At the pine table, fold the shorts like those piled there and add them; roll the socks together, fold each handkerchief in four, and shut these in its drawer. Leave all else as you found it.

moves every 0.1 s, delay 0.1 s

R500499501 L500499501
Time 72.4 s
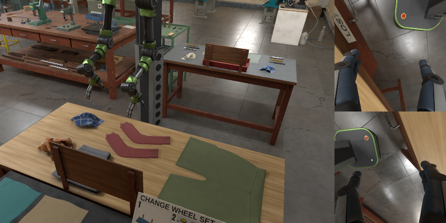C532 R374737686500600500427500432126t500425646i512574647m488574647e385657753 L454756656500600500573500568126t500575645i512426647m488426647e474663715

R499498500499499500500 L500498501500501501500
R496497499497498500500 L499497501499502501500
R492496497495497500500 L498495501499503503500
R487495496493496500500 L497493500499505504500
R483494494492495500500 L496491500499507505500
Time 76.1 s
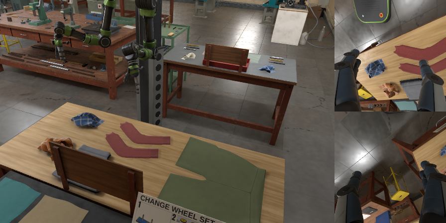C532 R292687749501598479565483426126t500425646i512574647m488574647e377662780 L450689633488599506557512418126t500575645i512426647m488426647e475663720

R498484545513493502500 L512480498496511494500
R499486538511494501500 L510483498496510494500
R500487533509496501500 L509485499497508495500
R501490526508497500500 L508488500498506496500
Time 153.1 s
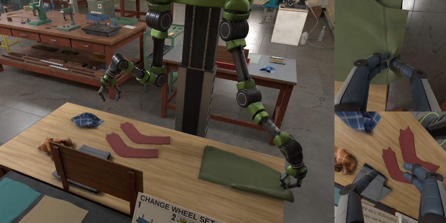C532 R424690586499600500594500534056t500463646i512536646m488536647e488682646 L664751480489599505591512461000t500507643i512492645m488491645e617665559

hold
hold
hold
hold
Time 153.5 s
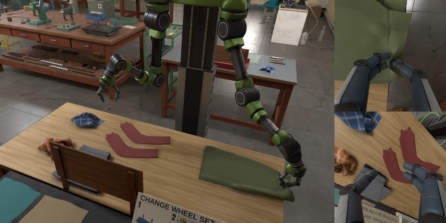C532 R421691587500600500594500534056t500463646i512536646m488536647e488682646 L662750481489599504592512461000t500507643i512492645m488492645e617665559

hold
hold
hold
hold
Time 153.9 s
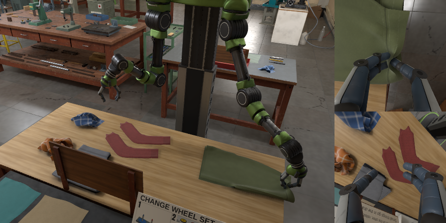C532 R423691587500600500594500534056t500463646i512536646m488536647e488682646 L663751481489599504591512461000t500507643i512492645m488492645e617665559

hold
hold
hold
L502499500
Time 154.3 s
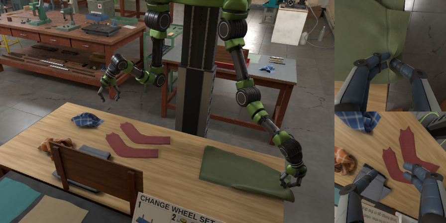C532 R422691587500600500594500534056t500463646i512536646m488536647e488682646 L663751481489599504591512461000t500507643i512492645m488492645e617665559

L503499500
L505499499
L506499499
L506499499
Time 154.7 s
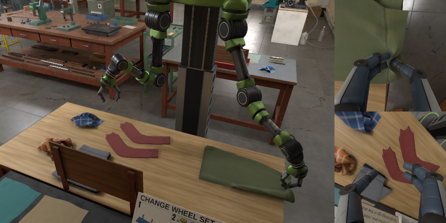C532 R422691587500600500594500534056t500463646i512536646m488536647e488682646 L664751480489599504591512461000t500507643i512492645m488492645e618664557

L505499499
L504499499
hold
hold
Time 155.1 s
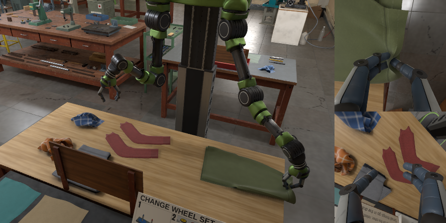C532 R422691587500600500594500534056t500463646i512536646m488536647e488682646 L666751480489599504591512461000t500507643i512492645m488492645e619662556

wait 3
L501499501t500483490i500514493m500514493
L502499501t500507500i500491501m500491501
L504498500t500534504i500470503m500470503
L505498499t500542504i500462503m500462503
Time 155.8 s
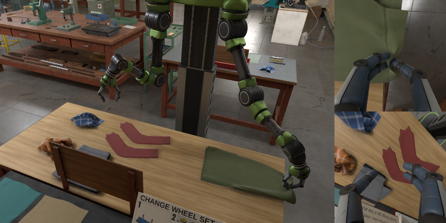C532 R422691587500600500594500534056t500463646i512536646m488536647e488682646 L666751479489599504591512461004t500509643i512489645m488489645e620662556

L507496498t500540501i500466501m500467501
L508494498t500522498i500477498m500478498
L507491498i500488498
L505489499
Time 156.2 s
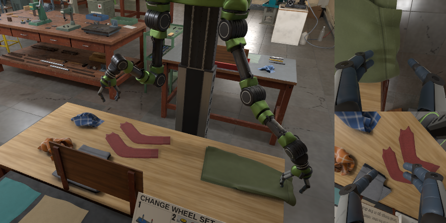C532 R422691587500600500594500534056t500463646i512536646m488536647e488682646 L669750478489599504591512461085t500553646i512450647m488451647e622660554

L504486500
L503486501
L503486501
L502486502
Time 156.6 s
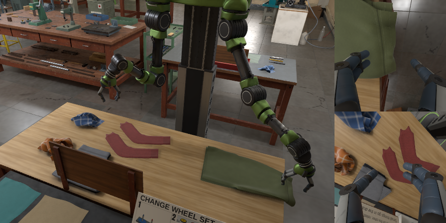C532 R422691587500600500594500534056t500463646i512536646m488536647e488682646 L671746478489599504591512461090t500555645i512447646m488447646e622660555

L503485502
L503485502
L503485502
L502486502
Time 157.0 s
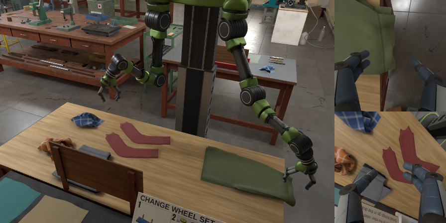C532 R422691587500600500594500534056t500463646i512536646m488536647e488682646 L672741478489599504592512461090t500555645i512447646m488447646e621662556

L502486502
L502486502
L502485503
L501485503
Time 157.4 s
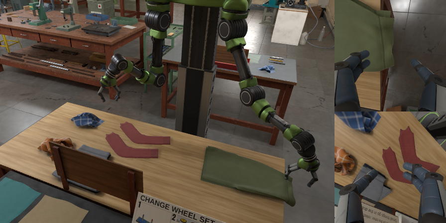C532 R422691587500600500594500534056t500463646i512536646m488536647e488682646 L673736478489599504592512461090t500555645i512447646m488447646e621662557

L501486503
L501487502
L502488502
L501490502
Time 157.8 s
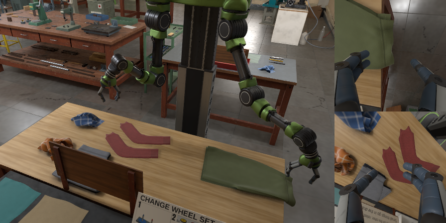C532 R422691587500600500594500534056t500463646i512536646m488536647e488682646 L673732479489599504592512461090t500555645i512447646m488447646e621663558

L501492502
L500494502
hold
hold
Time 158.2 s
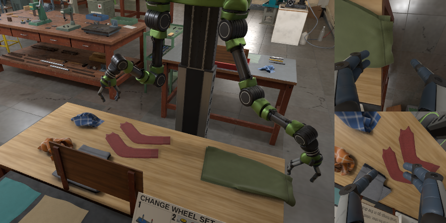C532 R422691587500600500594500534056t500463646i512536646m488536647e488682646 L674730479489599504592512461090t500555645i512447646m488447646e621663558

hold
hold
hold
L499498501
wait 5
L498499502 B500501500
hold
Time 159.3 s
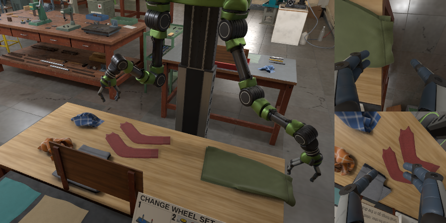C532 R422691587500600500594500534056t500463646i512536646m488536647e488682646 L674729479489599504591512461090t500555645i512447646m488447646e621663558

L497499502 B500502500
L497498502 B499502500
L496499502 B499503500
L496499502 B500503500
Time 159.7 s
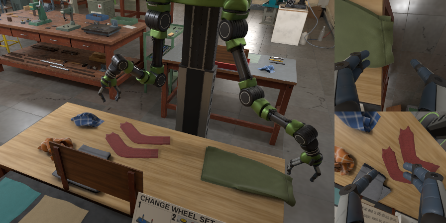C532 R423691587500600500594500534056t500463646i512536646m488536647e489682646 L674729479489599504591512461090t500555645i512447646m488447646e621664559

L495499502 B500504500
L495499501 B499504500
L494499502 B499504500
L494498503 B500504500
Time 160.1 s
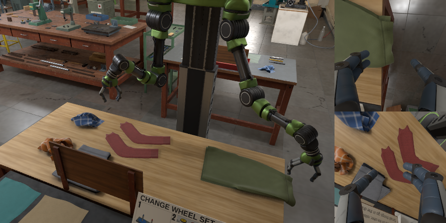C532 R425691586500600500594500534056t500463646i512536646m488536647e491682645 L674730479489599504591512461090t500555645i512447646m488447646e622665559

L493498503 B500505500
L492499503 B499506500
L492499503 B499506500
L493499503 B499506500
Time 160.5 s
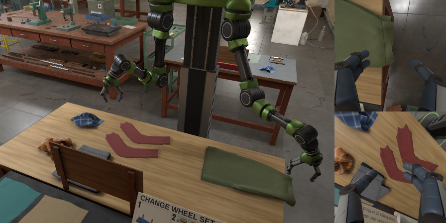C532 R427691586500600500594500534056t500463646i512536646m488536647e493682645 L673729479489599504591512461090t500555645i512447646m488447646e623666560

L492499503 B499507500
L491499503 B499508500
L490499503 B499508500
L490499503 B499508500
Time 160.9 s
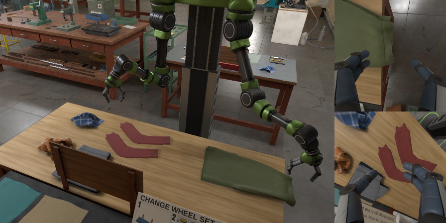C532 R430691585500600500594500534056t500463646i512536646m488536647e497682644 L674729479489599504592512461090t500555645i512447646m488447646e624667560

L489499504 B499508500
L489499504 B499508500
L488499504 B499509500
L487499504 B499510500
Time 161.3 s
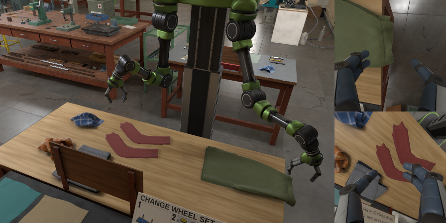C532 R434691584500600500594500534056t500463646i512536646m488536647e500682643 L674729479489599504591512461090t500555645i512447646m488447646e626669561

L487499504 B498510500
L487499504 B498510500
L487499504 B499510500
L486499505 B499511500
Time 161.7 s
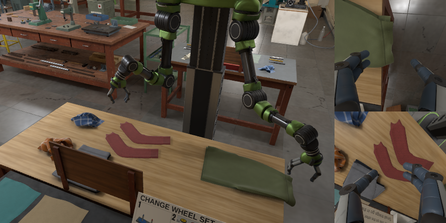C532 R438691583500600500594500534056t500463646i512536646m488536647e505682642 L674729479489599504592512461090t500555645i512447646m488447646e628671563

L485499504 B498511500
L485499504 B498511500
L485499505 B499512500
L485499505 B499513500
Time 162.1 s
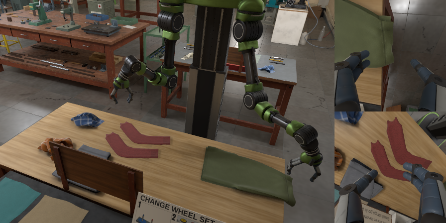C532 R443691582500600500594500534056t500463646i512536646m488536647e510682641 L674729479489599504591512461090t500555645i512447646m488447646e630672564

L484499504 B498513500
L484500504 B498512500
L483499505 B498513500
L483499505 B498513500
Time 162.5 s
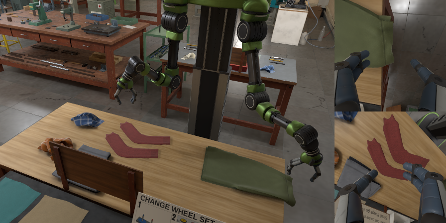C532 R449691580500600500594500534056t500463646i512536646m488536647e515682639 L674729479489599504591512461090t500555645i512447646m488447646e633674565

L482499505 B498514500
L483499505 B498514500
L482499505 B498514500
L482499505 B498514500
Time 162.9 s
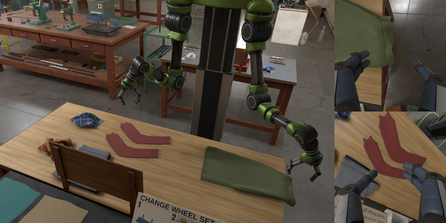C532 R454691579500600500594500534056t500463646i512536646m488536647e521682638 L674729479489599504592511461090t500555645i512447646m488447646e637675566

L481500506 B498515500
L481499506 B498515500
L481499505 B498515500
L481499506 B498515500
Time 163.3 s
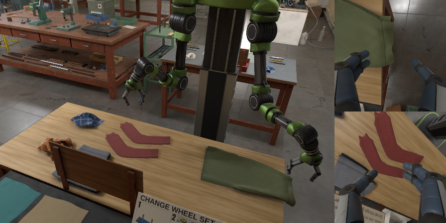C532 R461691578500600500594500534056t500463646i512536646m488536647e528682636 L673729479489599504591512461090t500555645i512447646m488447646e641676567

L480499506 B498516500
L480499506 B498516500
L480500505 B498516500
L479500505 B498516500
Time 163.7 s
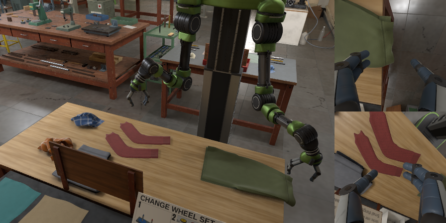C532 R468691576500600500594500534056t500463646i512536646m488536647e535682635 L673729479489599504592511461090t500555645i512447646m488447646e645678568

L479499505 B498516500
L479499506 B498516500
L480500507 B498516500
L479499506 B498517500
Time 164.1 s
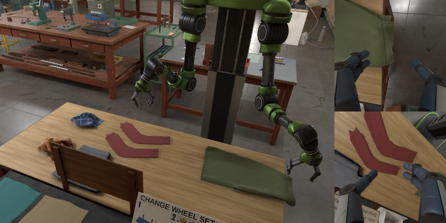C532 R475691574500600500594500534056t500463646i512536646m488536647e541682633 L673729479489599504592512461090t500555645i512447646m488447646e650678569

L479499505 B497517500
L479499505 B497517500
L479500507 B498517500
L478499506 B498517500
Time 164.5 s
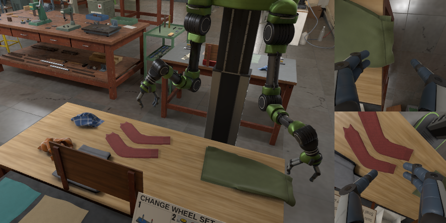C532 R482691572500600500594500534056t500463646i512536646m488536647e549682631 L673729479489599504592512461090t500555645i512447646m488447646e656679570

L478500505 B498517500
L478499506 B498517500
L479499507 B498517500
L478499506 B497518500
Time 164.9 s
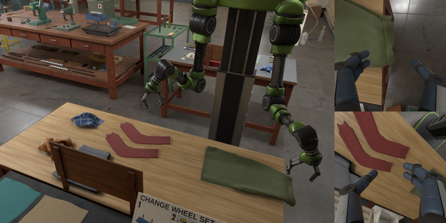C532 R489691570500600500594500534056t500463646i512536646m488536647e556682629 L673729479489599504592511461090t500555645i512447646m488447646e661680570

L478500506 B497518500
L478500506 B498517500
L479499506 B498517500
L478499505 B497518500
